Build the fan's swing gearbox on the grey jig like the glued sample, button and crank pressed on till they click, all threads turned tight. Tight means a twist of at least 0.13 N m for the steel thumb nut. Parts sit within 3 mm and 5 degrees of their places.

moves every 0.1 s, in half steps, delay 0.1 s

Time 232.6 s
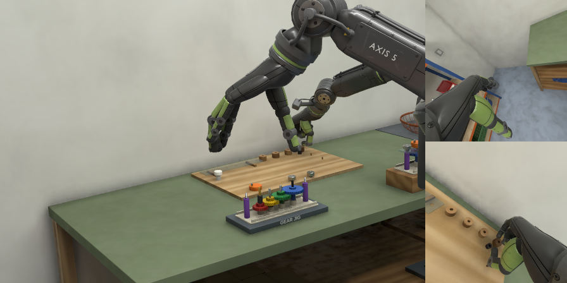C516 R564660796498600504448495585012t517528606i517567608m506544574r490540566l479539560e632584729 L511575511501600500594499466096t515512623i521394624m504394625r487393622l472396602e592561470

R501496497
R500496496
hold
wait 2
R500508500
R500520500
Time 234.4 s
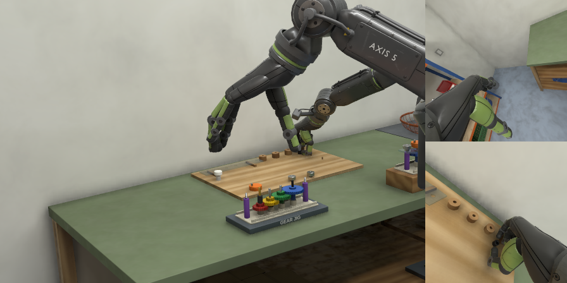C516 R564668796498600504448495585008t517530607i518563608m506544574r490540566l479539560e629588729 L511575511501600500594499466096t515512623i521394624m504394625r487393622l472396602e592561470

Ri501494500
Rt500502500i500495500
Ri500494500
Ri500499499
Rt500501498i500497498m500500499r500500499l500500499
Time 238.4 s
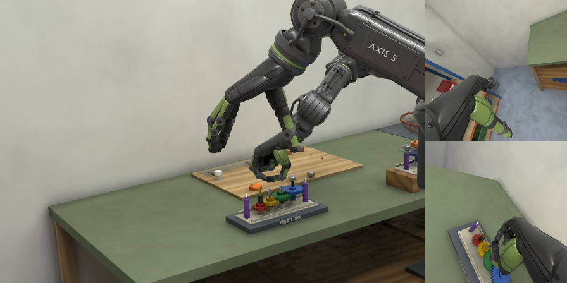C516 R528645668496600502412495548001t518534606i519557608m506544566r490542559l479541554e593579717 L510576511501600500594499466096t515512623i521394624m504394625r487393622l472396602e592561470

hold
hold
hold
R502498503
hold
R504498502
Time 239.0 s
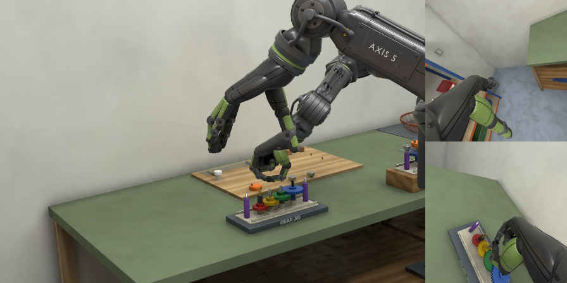C516 R528645668496600502412496548001t518534606i519557608m506544566r490542559l479541554e593579717 L510576510501600500594499466096t515512623i521394624m504394625r487393622l472396602e592561470

hold
hold
R503512501
R503524501
R504526502
R502520503
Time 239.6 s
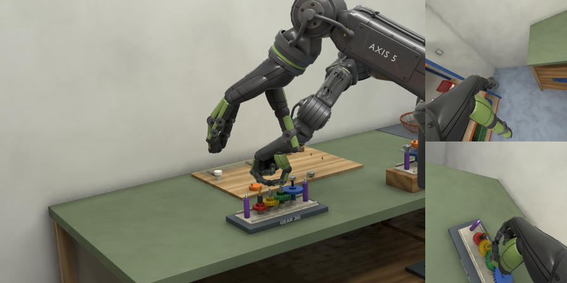C516 R528649668496600502412496548001t518534606i519557608m506544566r490542559l479541554e593581717 L510576510501600500594499466096t515512623i521394624m504394625r487393622l472396602e592561470

R501510502
hold
hold
hold
R503510501
R503520501
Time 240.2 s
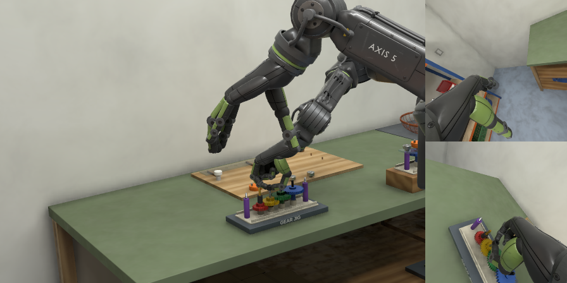C516 R528651668496600502412495548001t518534606i519557608m506544566r490542559l479541554e593583717 L510576510501600500594499466096t515512623i521394624m504394625r487393622l472396602e592561470

R503522501
R503516501
R503508501
hold
Rt499501499
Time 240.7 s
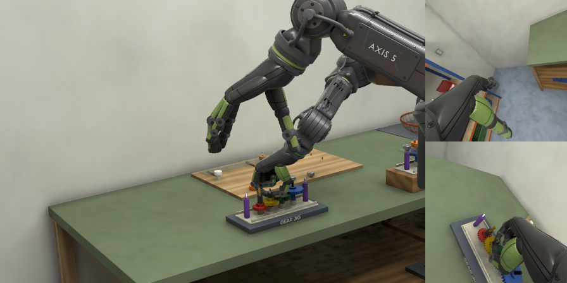C516 R528656668496600502412496548001t518534606i519557608m506544566r490542559l479541554e592585716 L510576510501600500594499466096t515512623i521394624m504394625r487393622l472396602e592561470

hold
Ri500497499
Rt500501500i500499500
Rt501499500i500501500
Rt501496500i500503500
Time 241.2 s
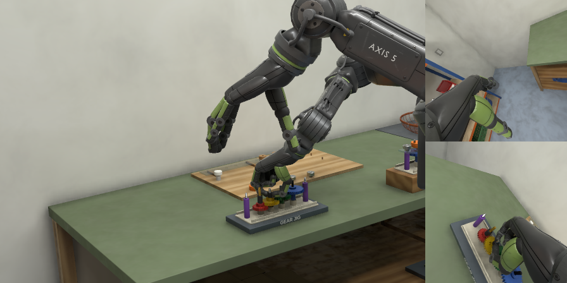C516 R528656668496600502412496548002t517534606i518557609m506544566r490542559l479541554e592585716 L510576510501600500594499466096t515512623i521394624m504394625r487393622l472396602e592561470

Rt501494500i500505499
Rt499484501i498519499m500500503r500500502l500499502
Rt498485501i498519499m500500505l500499504
Rt497489501m500500506l500499504
Rt499496500i499505500m500500505r500500502l501499503
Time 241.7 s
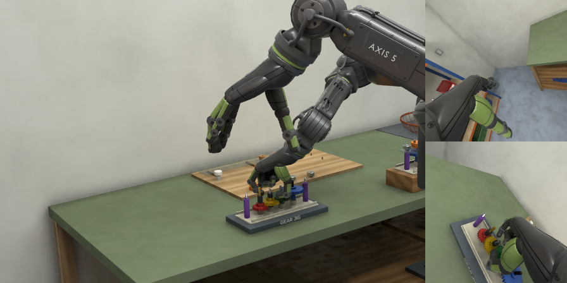C516 R528656668496600502412495548028t516517607i517577607m506544571r490542561l478540557e592585716 L510576510501600500594499466096t515512623i521394624m504394625r487393622l472396602e592561470

Rl501499502
Rr500500502l500500501
Rr499500502l500500501
R503494501
R503476501e502484503
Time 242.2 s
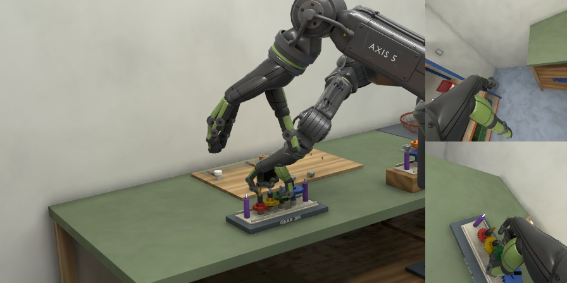C516 R528655668496600502412496548030t516516607i516578608m506544574r490542564l479539559e592585716 L510576510501600500594499466096t515512623i521394624m504394625r487393622l472396602e592561470

R504452502r500499501e502466503
R504426502
R501412509500502500500
R493428546500508500500r500499501
R485458584499512498500
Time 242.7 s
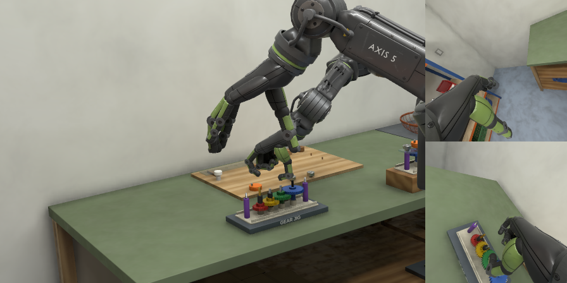C516 R528639669496600502413495549030t516516607i516578608m506544574r490541565l479539559e596575719 L510576510501600500594499466096t515512623i521394624m504394625r487393622l472396602e592562470

R481482607497516499500e549486524
R479494613497518499500
R481498612499518498500
R480498610500516500500
R478498611500516500500
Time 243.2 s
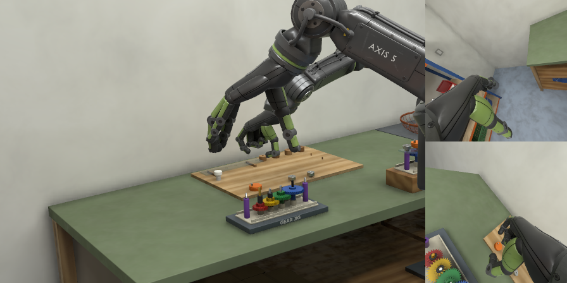C516 R522636698498600501421498562030t516516607i516578608m506544574r490540566l479539559e607574724 L510576511501600500594499466096t515512623i521394624m504394625r487393622l472396602e592562470

R479498613500518500500e512498504
R480496610500518500500
R480496610500518500500
R480500610499518498500
R480500610500518500500
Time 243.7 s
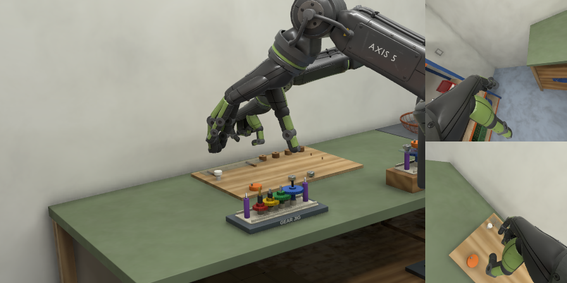C516 R516636728499600500432499574030t516516607i516578608m506544574r490540566l479539559e607575724 L510576511501600500594499466096t515512623i521394624m504394625r487393622l472396602e592561470

R481508607500516500500
R481520605500516500500e460512484
R481536600500516500500e453520480
R483550592500516500500e445532470
R486566569500512500500
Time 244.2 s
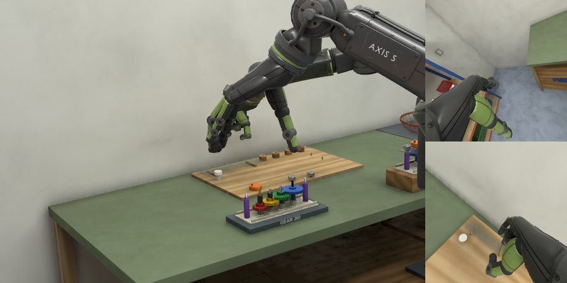C516 R510642756500600499445501583030t516516607i516578608m506544574r490540566l479539559e596580719 L510576511501600500594499466096t515512623i521394624m504394625r487393622l472396602e592561470

R490574546503508501500
R496566524
R500546507
R502522499
R502506499
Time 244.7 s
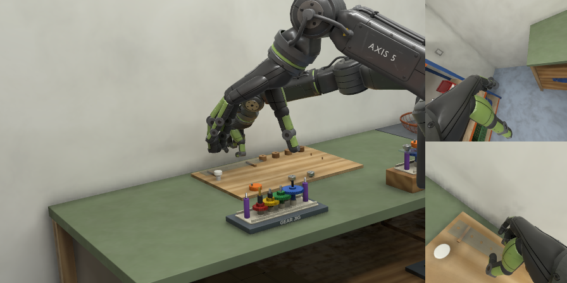C516 R508658765500600500449500586030t516516607i516578608m506544574r490540566l479539559e589590713 L510576511501600500594499466096t515512623i521394624m504394625r487393622l472396602e592561470

R502500499500500500500
hold
R502500499
R502510499
R501522497
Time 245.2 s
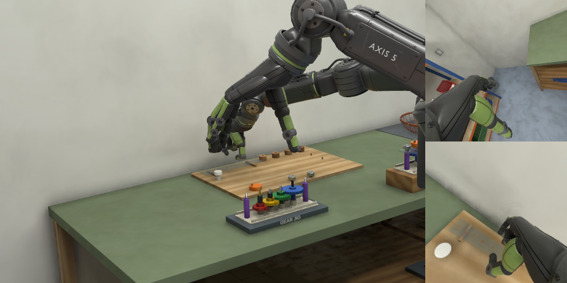C516 R508659765500600500449500586030t516516607i516578608m506544574r490540566l479539559e588591713 L510576511501600500594499466096t515512623i521394624m504394625r487393622l472396602e592561470

R499530498
R500532500
R502526499
R502518499
hold
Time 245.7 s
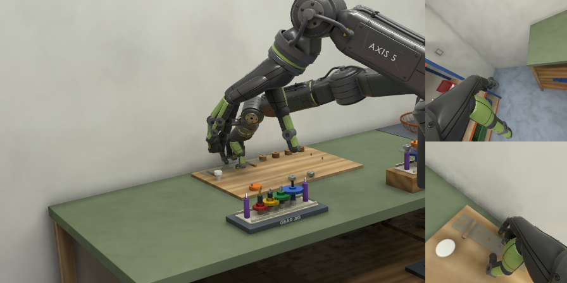C516 R508666765500600500449500586030t516516607i516578608m506544574r490540566l479539559e585596709 L510576511501600500594499466096t515512623i521394624m504394625r487393622l472396602e592561470

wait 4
R502498499
hold
hold
Rt500505500i500495500
hold
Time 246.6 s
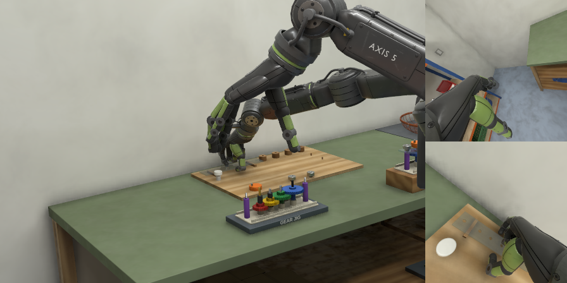C516 R508667765500600500449500586029t516516607i516577608m506544574r490540566l479539559e585596709 L510576511501600500594499466096t515512623i521394624m504394625r487393622l472396602e592561470

Ri500495500
Rt501504500i501495500
Rt500501500i500497500
Rt500500499i500498499
Rt500502498i501496498m500500497r500501498l500500498
Rt500505498i501495498r500500497l501500497
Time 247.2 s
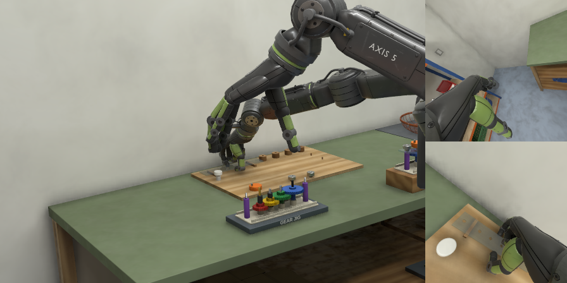C516 R508667765500600500449500586022t516520606i517572607m506544572r490540565l478539559e585596709 L510576511501600500594499466096t515512623i521394624m504394625r487393622l472396602e592561470

R504496500m500500497
R504492500t501506499i501493499m500500497r500500497l501501497
R503484501i501493498m500500497r500500497
R503472501t501506499m500500497l500500498
R501454495m500500497r500500497l500500498
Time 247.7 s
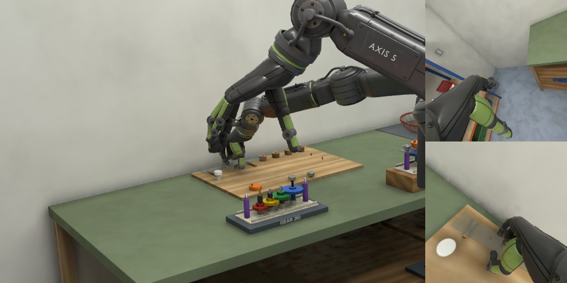C516 R508664765500600500449500586021t517521606i517571607m507544568r490540561l479540555e586594711 L510576511501600500594499466096t515512623i521394624m504394625r487393622l472396602e592561470

R503434486
R504422465498500501500m500500497r500501497l500501498e534444533
R507422442e536442532
R507432423e531450524
R509442410m500501498r500501498l500501498
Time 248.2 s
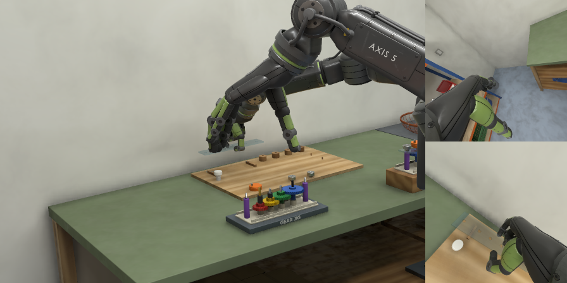C516 R508646753500600500449500586021t517521607i517571607m507544565r490541558l478541552e595581719 L511575511501600500594499466096t515512623i521394624m504394625r487393622l472396602e592562470

R511456402
R512470397
R516482395t500506498r500502499
R520492394497502499500e499484498
R523498395
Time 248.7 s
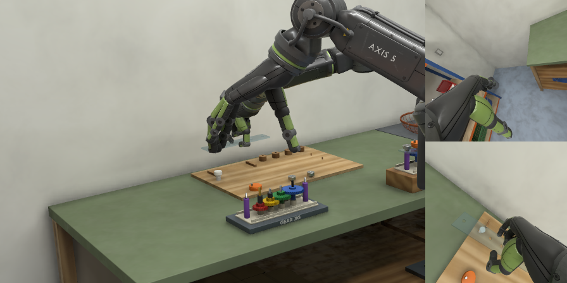C516 R512639726499600500449500586021t517521606i517571607m507545563r490543556l478542551e599575720 L510576511501600500594499466096t515512623i521394624m504394625r487393622l472396602e592562470

R525498394
R529500394
R533500396
R535500399e478492487
R538500400497500499500
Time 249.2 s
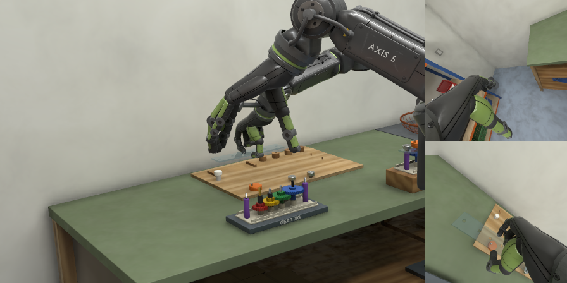C516 R520639697499600499450500586021t517521606i517571607m507545563r490543556l478542551e595574718 L510576510501600500594499466096t515512623i521394624m504394625r487393622l472396602e592562470

R542498400
R546500402
R546506409
R542520423498500501500e467510476
R532530448 Le500498500
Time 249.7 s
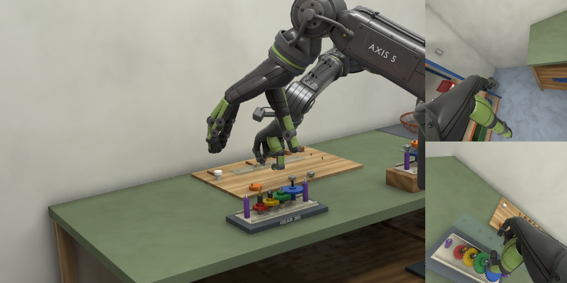C516 R531641672499600499450501586021t517521606i517571607m507545563r490543556l478542551e587575712 L510576510501600500594499466096t515512623i521394624m504394625r487393622l472396602e592562470

R516534476
R506526494
R503516501499500498500
hold
hold
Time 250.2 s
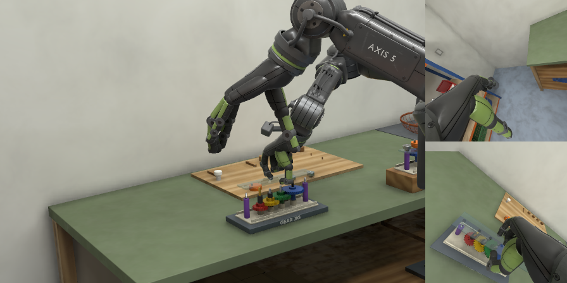C516 R533647669499600498450501586021t517521606i517571607m507545563r490543556l478542551e584578711 L510576511501600500594499466096t515512623i521394624m504394625r487393622l472396602e592561470

hold
R502502503
R502508503502500499500
R502510503
R503506501
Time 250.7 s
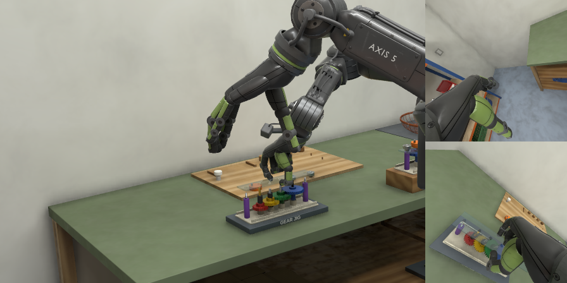C516 R533648669500600499450501586021t517521606i517571607m507545563r490543556l478542551e584579710 L510576510501600500594499466096t515512623i521394624m504394625r487393622l472396602e592561470

R503504501
R503504501
R503504501
R503504501
R501506502
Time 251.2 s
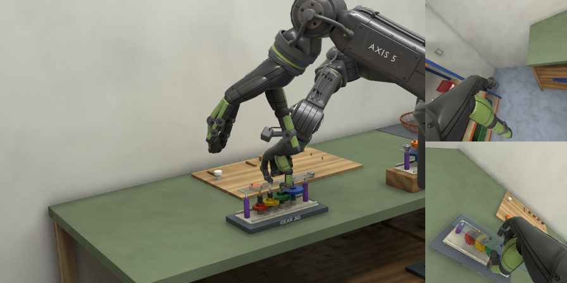C516 R533650669500600499450501586021t517521606i517571607m507545563r490543556l478542551e584580710 L510576510501600500594499466096t515512623i521394624m504394625r487393622l472396602e592561470

R501506502
R503506501
R503506501
R503506501
R504506502
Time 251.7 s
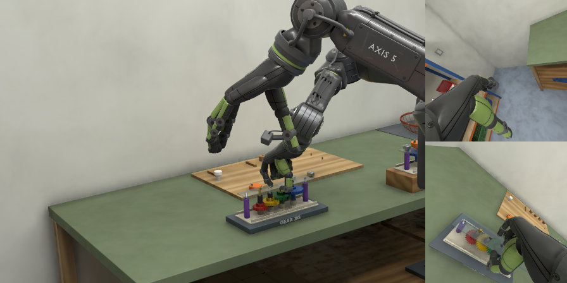C516 R533652669500600499450501586021t517521606i517571607m507545563r490543556l478542551e584581710 L510576510501600500594499466096t515512623i521394624m504394625r487393622l472396602e592561470

hold
hold
R501498502
hold
hold
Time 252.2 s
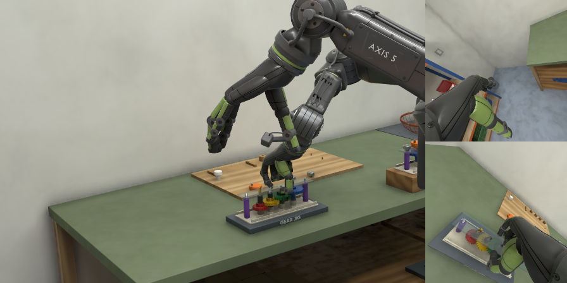C516 R533653669500600499450501586021t517521606i517571607m507545563r490543556l478542551e584581710 L510576510501600500594499466096t515512623i521394624m504394625r487393622l472396602e592561470

R503502501
R503506501
hold
R503500501
hold
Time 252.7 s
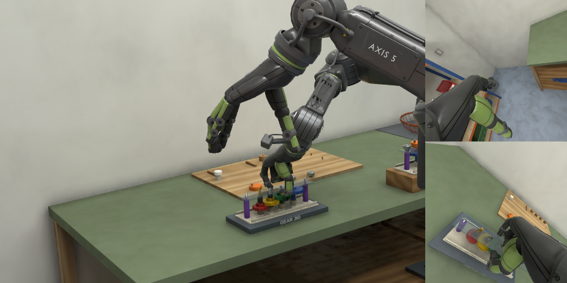C516 R533654669500600499450501586021t517521606i517571607m507545563r490543556l478542551e584582710 L510576510501600500594499466096t515512623i521394624m504394625r487393622l472396602e592561470

hold
Rt500503499i501496499
Rt500500501i500499500
Rt500498500i500502500
Rt498496500i499504500
Rt498493502i499507501m500499503r500499502l500499501
Rt499493502i499507501m500500506r500496503l501498505
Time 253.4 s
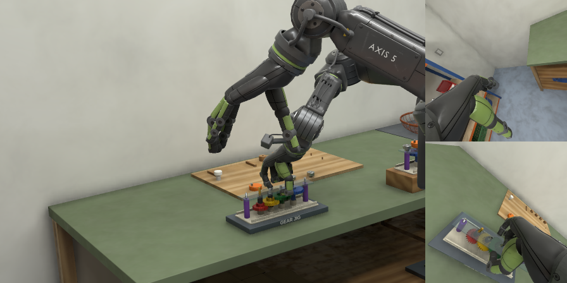C516 R533654669500600499450501586026t516519607i517575608m507545563r490543556l478542551e584582710 L510576510501600500594499466096t515512623i521394624m504394625r487393622l472396602e592561470

Rt500497501i499504501m500500506r500499505l500499504
Rm500500506r500499504l501498504
Rm500499505r500500507l501499505
Rm500499504r500499505l501499504
R503486501m500500503r500500504
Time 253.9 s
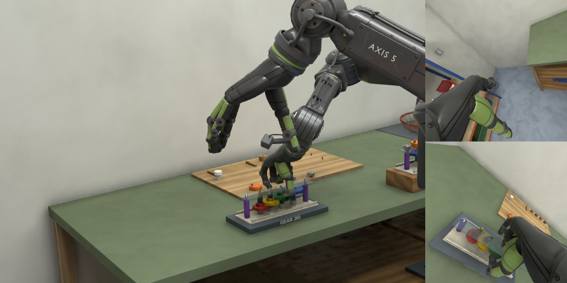C516 R533654669500600499450501586032t516514608i515580609m507544572r490540563l479539557e584582710 L510576510501600500594499466096t515512623i521394624m504394625r487393622l472396602e592561470

R503464501l500500501
R503450501
R503446501
R504446502e504466502
R503446501 Le498500501
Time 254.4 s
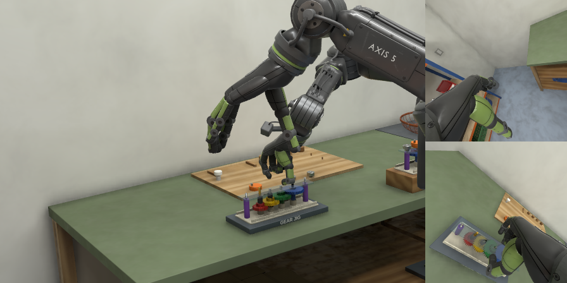C516 R533644669500600499450501586032t516514608i515580609m507544574r490541566l479539559e585576711 L510576510501600500594499466096t515512623i521394624m504394625r487393622l472396602e592561470

R501458502
R503482501
R503490501
hold
hold
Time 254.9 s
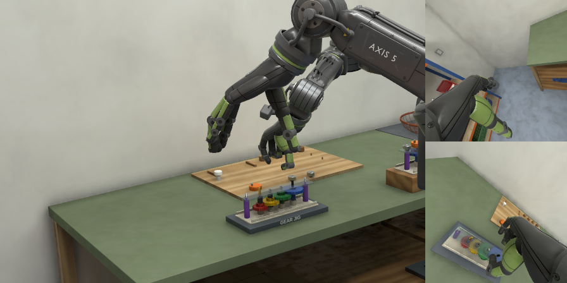C516 R533637669500600499450501586032t516514608i515580609m507544574r490541566l479539559e586573711 L510576511501600500594499466096t515512623i521394624m504394625r487393622l472396602e592562470

hold
hold
R501500502
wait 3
Rt500500501i500501502m500500501
Rt501496507i501506509m499501511
Rt502487514i502516515m498513534
Rt499479514i506522513m499543548
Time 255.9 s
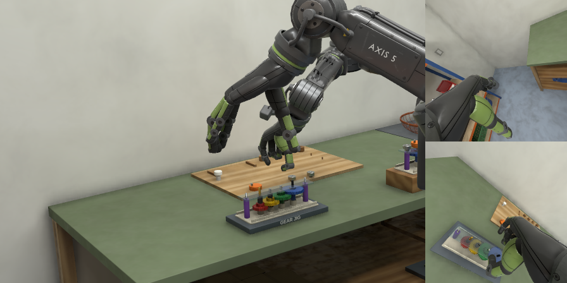C516 R533637669500600499450501586041t517510615i516587618m506544587r490541566l479539559e585573711 L510576510501600500594499466096t515512623i521394624m504394625r487393622l472396602e592562470

Rt499479508i507517506m501558538
Rt499487502i506508501m502548518
Rt499494499i503502499m501527502
Rt499497499
hold
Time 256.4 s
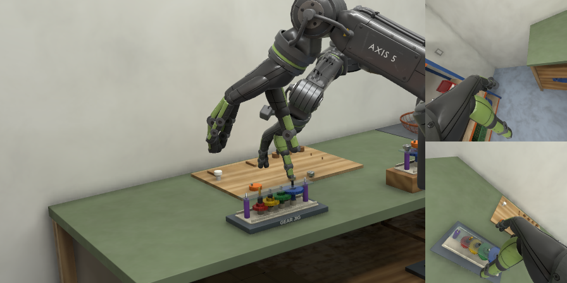C516 R533637669500600499450501586096t515489623i523605624m506605625r490541566l479539559e585573711 L510576510501600500594499466096t515512623i521394624m504394625r487393622l472396602e592562470

Rt500499500
R503488505500498500500t500517501i500484501m500488500
R503470512500494500500
R504460533500488500500i500485501m500488500e535476523
R505464558500476500500t500511500i500487500m500488500e564476541
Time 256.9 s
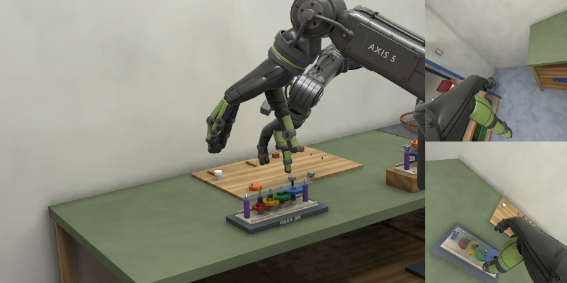C516 R533632672500600499446501584072t515504624i523590625m506594625r490541566l479539559e589571714 L510576510501600500594499466096t515512623i521394624m504394625r487393622l472396602e592561470

R508478579500468500500t500515500i500487500m500488500e590488553
R512490589500464500500t500515500i500488500m500488500e601504551
R514496592501462502500t500512500i500490500m500488500e607512545
R518498592501462502500t500502500i500495500m500488500e608512535
R523500592501462502500t500501500i500496500m500495500
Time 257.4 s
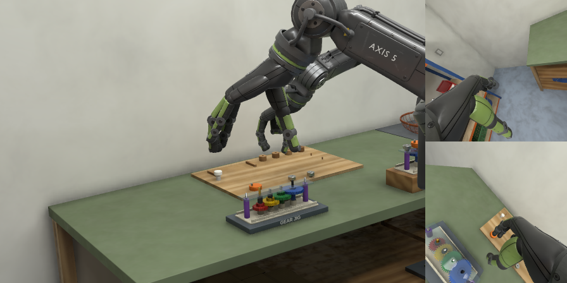C516 R535629695500600499421501562038t515521624i523573625m506576625r490541566l479539559e616571726 L510576511501600500594499466096t515512623i521394624m504394625r487393622l472396602e592561470

R529504590500462500500t500498500i501500500m501500500
R531514591502462499500t501504499i500497499m500500499
R535526589503462501500t500502500i500499500m500497500
R538542587501462502500t500503500i500499500m500497500
R540558581500464500500t500506499i500497500m500496499r500500498l500501498
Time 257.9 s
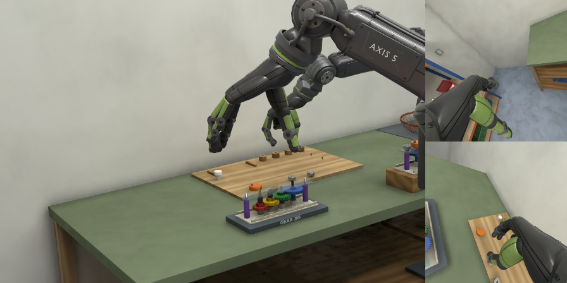C516 R544635719500600499405501531034t515522624i524571625m506572625r490541566l479539559e641577729 L511576511501600500594499466096t515512623i521394624m504394625r487393622l472396602e592562470

R535570565502470499500t500501500i500499500m500499500r499500500l500501500
R525578546503478501500t500499500i500501500r500500501l500500501
R516570526501488502500t500497501m500501501
R507554512
R501532502e490500503
